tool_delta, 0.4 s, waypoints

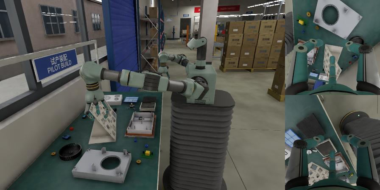R 175 498 1598, 0 100 0, 43 0 -90, 52, tips 0 -34 147, 30 17 147, -30 17 147. L -241 425 816, 4 100 5, -68 7 -73, 58, tips 0 37 147, 32 -18 147, -32 -18 147. Base. Camera 1545, -1 36 93, 100 3 0

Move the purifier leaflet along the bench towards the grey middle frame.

R499501500500500500501t500500500i500501501m500501501 L500501501500500500501t500500500i500500500m499499500 B489542382
